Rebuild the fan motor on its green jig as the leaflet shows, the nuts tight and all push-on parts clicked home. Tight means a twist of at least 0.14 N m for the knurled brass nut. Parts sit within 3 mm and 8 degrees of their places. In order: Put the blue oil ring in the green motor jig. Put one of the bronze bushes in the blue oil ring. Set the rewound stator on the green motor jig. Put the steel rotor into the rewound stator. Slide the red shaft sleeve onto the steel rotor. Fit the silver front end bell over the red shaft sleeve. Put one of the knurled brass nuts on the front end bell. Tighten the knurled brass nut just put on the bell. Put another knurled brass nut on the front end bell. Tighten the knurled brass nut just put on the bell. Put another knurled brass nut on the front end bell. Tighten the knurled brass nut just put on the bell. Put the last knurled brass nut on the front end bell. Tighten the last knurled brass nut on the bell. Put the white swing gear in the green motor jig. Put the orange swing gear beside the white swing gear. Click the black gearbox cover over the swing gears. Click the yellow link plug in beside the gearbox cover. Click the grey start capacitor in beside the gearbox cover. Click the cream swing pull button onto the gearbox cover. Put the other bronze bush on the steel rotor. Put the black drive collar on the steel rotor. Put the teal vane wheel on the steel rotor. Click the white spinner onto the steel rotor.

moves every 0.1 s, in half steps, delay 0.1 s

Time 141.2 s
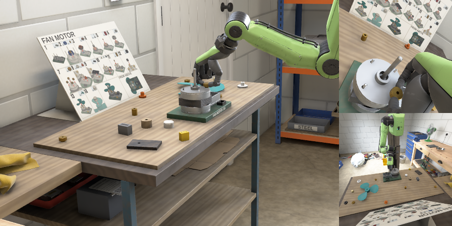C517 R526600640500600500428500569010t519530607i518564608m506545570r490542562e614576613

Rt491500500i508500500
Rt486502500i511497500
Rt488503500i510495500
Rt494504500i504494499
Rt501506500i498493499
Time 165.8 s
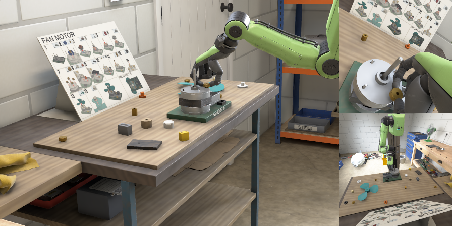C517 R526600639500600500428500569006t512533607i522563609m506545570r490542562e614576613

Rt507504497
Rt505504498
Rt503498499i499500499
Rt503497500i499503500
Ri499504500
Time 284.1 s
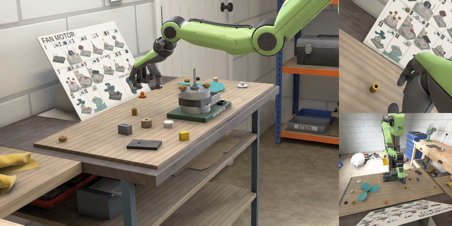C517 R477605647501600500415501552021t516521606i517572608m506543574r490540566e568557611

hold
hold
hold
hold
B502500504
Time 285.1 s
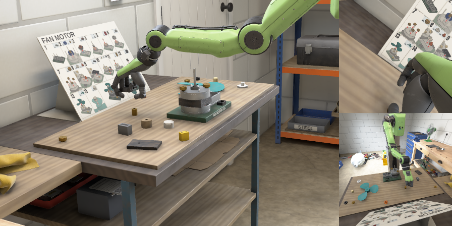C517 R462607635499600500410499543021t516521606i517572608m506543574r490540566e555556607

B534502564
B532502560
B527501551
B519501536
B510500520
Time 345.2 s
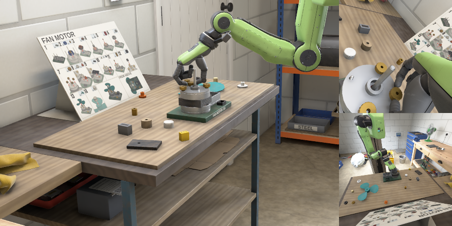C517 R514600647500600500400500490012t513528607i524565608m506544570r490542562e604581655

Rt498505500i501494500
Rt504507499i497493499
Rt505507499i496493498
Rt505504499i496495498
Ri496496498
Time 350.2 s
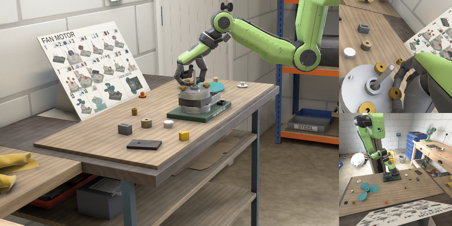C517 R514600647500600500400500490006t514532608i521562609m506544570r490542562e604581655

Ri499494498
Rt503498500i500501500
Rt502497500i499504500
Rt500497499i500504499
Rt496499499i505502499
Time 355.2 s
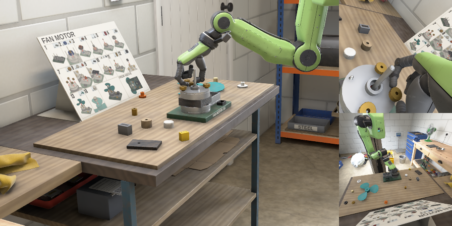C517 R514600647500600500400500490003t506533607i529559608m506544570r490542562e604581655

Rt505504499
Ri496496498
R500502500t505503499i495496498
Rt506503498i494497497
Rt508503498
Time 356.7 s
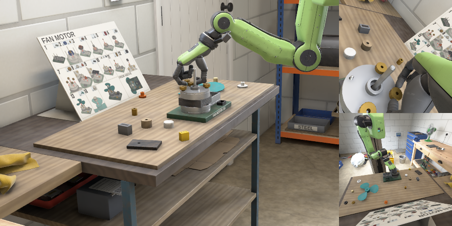C517 R514600647500600500400500490013t515527607i522565608m506544570r490542562e604581655

Rt489504500i508495500
Rt496505500i504495500
Rt502507500i499494499
Rt505507499i496493498
Rt505505499
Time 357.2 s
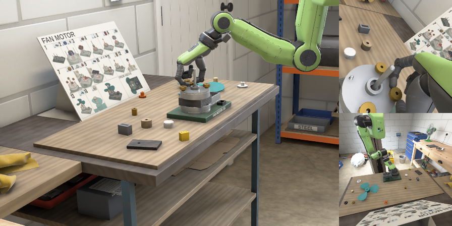C517 R514600647500600500400500490002t507534607i529558608m506544570r490542562e604581655

Ri496496498
Rt505503499i496496498
Rt506503498i495496498
Rt508502498i495497498
Rt508503497i494497497
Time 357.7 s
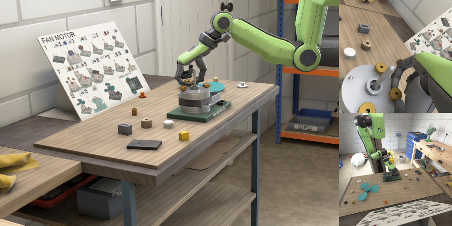C517 R514600647500600500400500490004t509533608i525560609m506544570r490542562e604581655

Rt508503497i495496497
Rt507503497i496495497
Rt506504498
Rt504498500i499499500
Rt503498499i500503500
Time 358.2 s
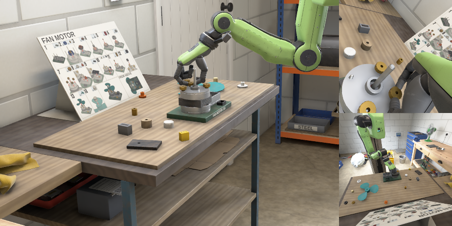C517 R514600647500600500400500490008t517530608i518562609m507544570r490542562e604581655

Rt502497499i499504500
Rt499498499i502503499
Rt493499500i507501500
Rt488502500i511497500
Rt487503500i510496500
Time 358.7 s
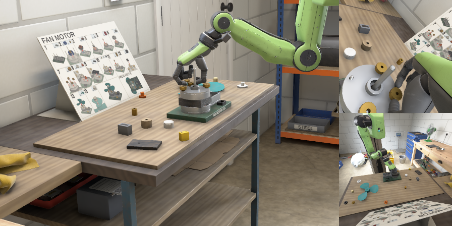C517 R514600647500600500400500490012t512528607i524565609m506544570r490542562e604581655

Rt493504500i505495500
Rt499505500i500494499
Rt504507499i497492498
Rt505507499i496493498
Rt505504499
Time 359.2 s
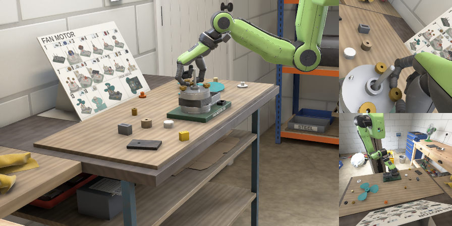C517 R514600647500600500400500490002t507534607i529558608m506544570r490542562e604581655

Rt505503499i496496498
Rt506503498i496497497
Rt507503498i495497497
Rt507503498i494497497
Rt508503498i494496498
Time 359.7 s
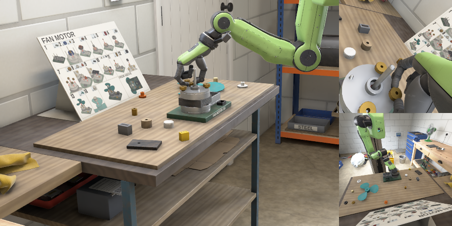C517 R514600647500600500400500490005t511533608i524561609m506544570r490542562e604581655

Rt508503498i495495498
hold
Rt505504497
Rt502502498i500497498
Rt502499499i500501499
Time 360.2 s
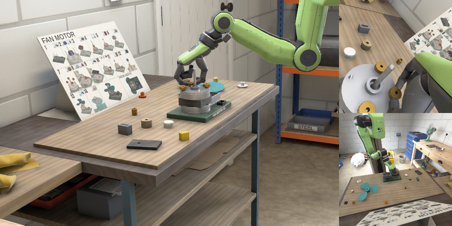C517 R514600647500600500400500490008t518531608i518562609m507544570r490542562e604581655

Rt502497499i499504499
hold
hold
Rt499499500i500501500
Ri501500500
Rt500501500i500501500
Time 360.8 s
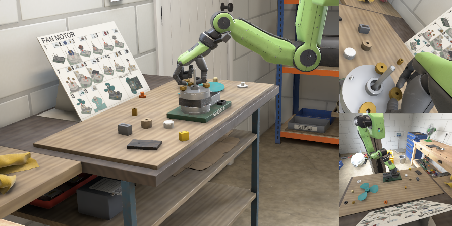C517 R514600646500600500400500490013t519527607i517566608m506544570r490542562e604581655

Rt499500500m500499503r500499502
Rt499499500m500499505r500499504
Ri500501500r500499504
R502500498t499501500i500499500
R503500496500498500500
R503500494
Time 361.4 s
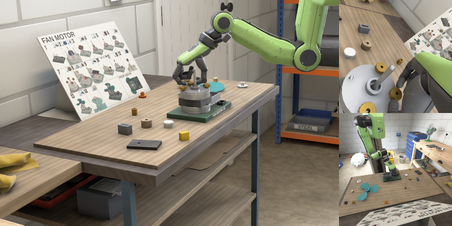C517 R514600647500600500400500490014t517527607i517567608m506543575r490540566e604581655

hold
hold
hold
Rt501504500i501495500
hold
Rt500504500i500495500
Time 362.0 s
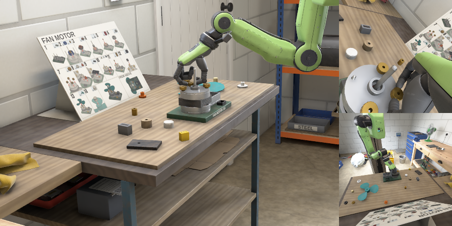C517 R514600646500600500401500489009t517530607i518564608m507543575r490540566e605581655

Rt500499499i500498499
Rt500502498i500496498m500500498r500500498
R502500500t500504497i501495496m500500497r500500497
Ri501495497m500500497
Rt500505498i501494497m500500497r500500497
Rt500504499i501494498m500500497r500500497
Rm500500497
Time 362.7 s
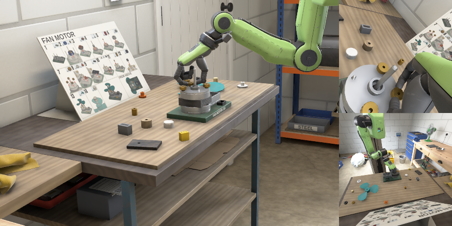C517 R514600646500600500401500489008t518531606i518563608m507544571r490541562e605581655

Rt500505498i501493497m500500497r500500497
Rm500500497
Rm500500497r500501497
hold
Rm500500497r500501498
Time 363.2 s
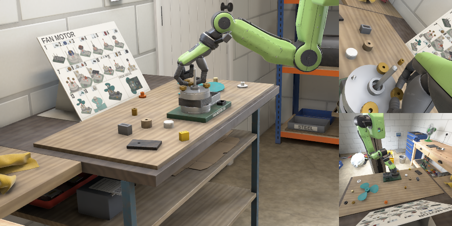C517 R514600646500600500401500489008t517531606i518563608m507544565r490541557e605581655

hold
hold
Rm500501499r500501499
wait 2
Rt501503499i501498499m500499502r500499501
Rt500498500i500504500m500499503r500499503
Rt499497500i501505500m500499503
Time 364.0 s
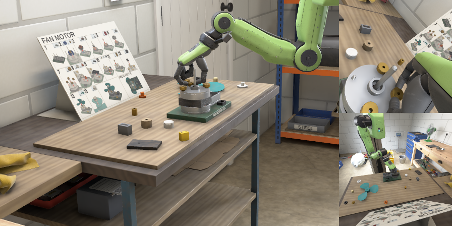C517 R514600646500600500401500489008t518530606i518564608m507544564r490542557e605581655

Rt495498500i505503500m500500502r500499503
Rt490500500i509499500m500500502
Rt488502500i511496500m500500502r500500502
Rt491504500i507495500m500500502
Rt498505499i502494499
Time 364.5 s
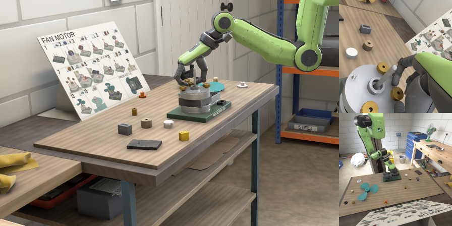C517 R514600646500600500401500489008t505530606i530564608m507543568r490541561e605581655

Rt504508499i497492498m500500501r500500501
Rt506509498i495492497m500500501
Rt506506499
Ri496495498
Rt506504498m500500501
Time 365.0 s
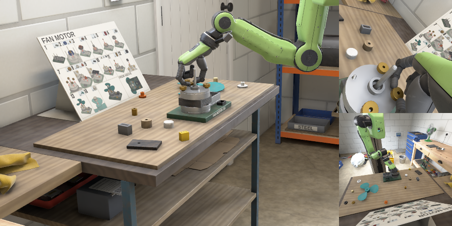C517 R514600646500600500401500489002t508534607i527560608m507543569r490541561e605581655

Rt506504497i495495497r500500501
Rt508505497i495496497
Rt508505497i495495497
Rt507505497i495494497
Rt506505497
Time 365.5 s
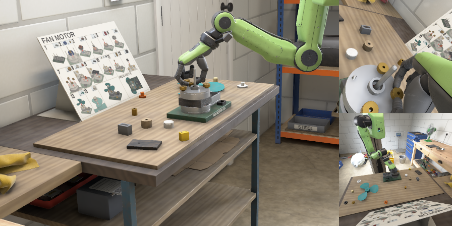C517 R514600646500600500401499489006t514533607i521563609m507543570r490541562e605581655

Rt505506497
Rt502498499i499500499
Rt501497499i499504499
Rt500497499
Rt497498500i503503500
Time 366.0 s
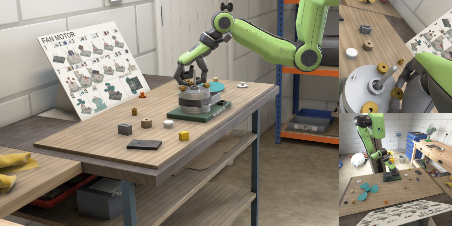C517 R514600646500600500401500489010t517529606i518566608m507543570r490541562e605581655

Rt492500500i508500500
Rt489502500i511497500
Rt489503500i509495500
Rt495504500i504494500
Rt501507500i498493499
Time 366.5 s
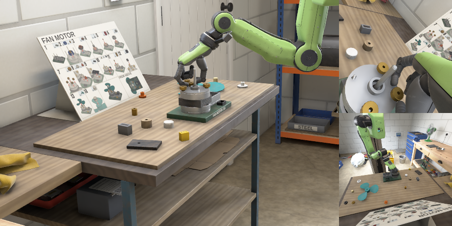C517 R514600646500600500401500489007t504531606i530563608m507543570r490541562e605581655

Rt505509499i495492498
Rt507507499
Rt506505498
Rt506504498i496495497
Rt506504497
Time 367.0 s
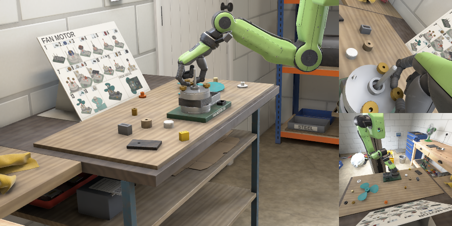C517 R514600646500600500401500489003t508534607i527560609m507543570r490541562e605581655

Rt507505497i495495497
Rt507505497i495495497
Rt508505497i495495497
Ri496493496
Rt505506496i497493496
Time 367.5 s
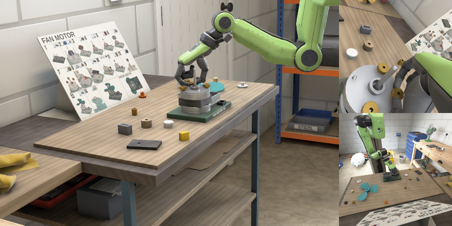C517 R514600646500600500401499489006t516532607i520564609m507543570r490541562e605581655

Rt502499499i498499499
Rt501498499i499502499
Rt501497500i500504500
Rt499497500i502503500
Rt494499500i506501500
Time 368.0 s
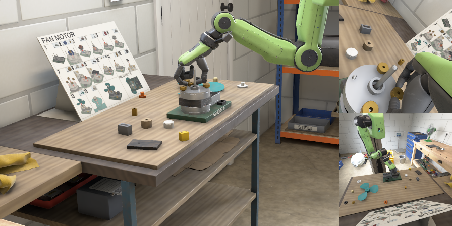C517 R514600646500600500401500489011t518529606i518567609m507543570r490541562e605581655

Rt489501500i510498500
Rt488503500i510496500
Rt492504500i506495499
Rt499506499i500494498
Rt504508499i496492498
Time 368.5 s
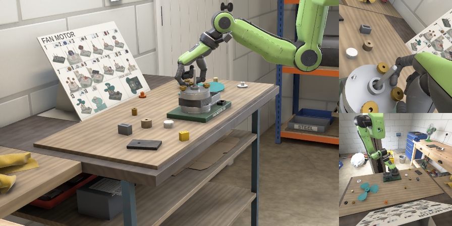C517 R514600646500600500401500489006t504532606i530563608m507543570r490541562e605581655

Rt506508498i495492498
Rt506505499
Ri496495498
Rt507504497
Rt507504497i495496497
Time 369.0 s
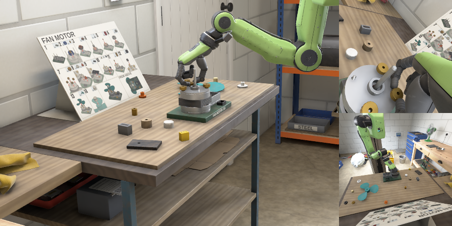C517 R514600646500600500401500489003t508534607i526560608m507543570r490541562e605581655

Rt508505497
Rt508505497i495495497
Rt507505497i495494497
Rt506505497
Rt505506497
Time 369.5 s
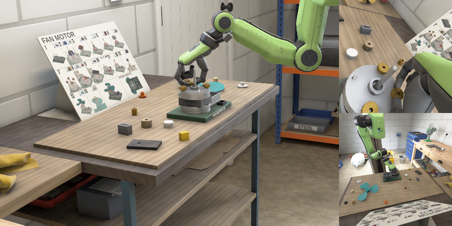C517 R514600646500600500401500489006t515532607i519564609m507543570r490541562e605581655

Rt503498499i499501499
Rt502497499i499504499
Rt501497500i501504500
Rt496498500i504502500
Rt491500500i509499500
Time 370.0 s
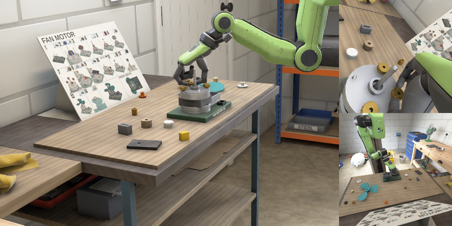C517 R514600646500600500401500489011t517529606i518567608m507543570r490541562e605581655

Rt488502500i511497500
Rt490504500i508495500
Rt496505500i503494500
Rt503507499i498493498
Rt506509498i495492497
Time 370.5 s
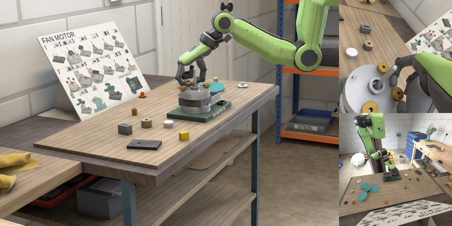C517 R514600646500600500401500489004t505533606i530561608m507543570r490541562e605581655

Rt506506499
Rt506505498i496495498
Rt506504498i496495498
Rt507504497i495495497
Rt508504497i495496497
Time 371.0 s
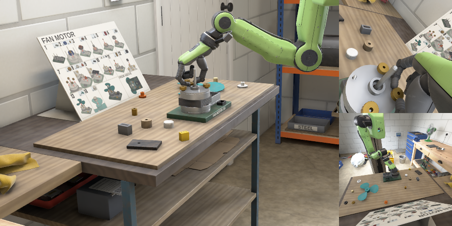C517 R514600646500600500401500489003t508534607i527560608m507543570r490541562e605581655

Rt509504497i495495497
Ri495494497
Rt507505497i496494497
Ri497493497
Rt503498499i497500499
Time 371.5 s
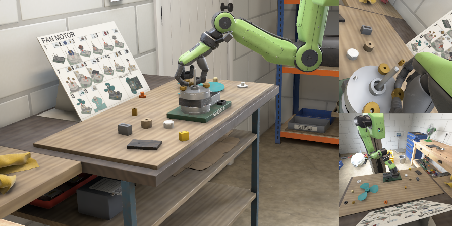C517 R514600645500600500401499489006t515532607i520563609m507543570r490541562e605581654

Rt502497499i498503499
R500500502t501497499i499504499
Rt498498500i503503500
Rt493500500i507501500
Rt489501500i511497500
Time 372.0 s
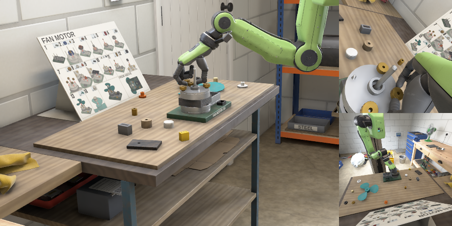C517 R514600646500600500401500489012t516529606i519567608m507543570r490541562e605581655

Rt489503500i510496500
Rt494504500i506495499
Rt500506500i499493499
Rt505508499i496491498
Rt506508498i495492498
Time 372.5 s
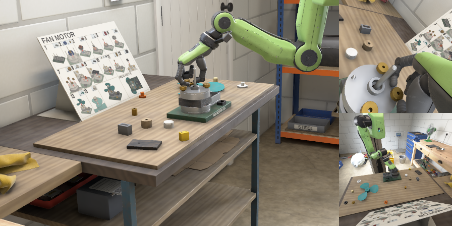C517 R514600646500600500401500489003t506534606i529560607m507543570r490541562e605581655

Rt506505499i496495498
hold
Rt506504498i496495497
Rt507504497i496495497
Ri496496497
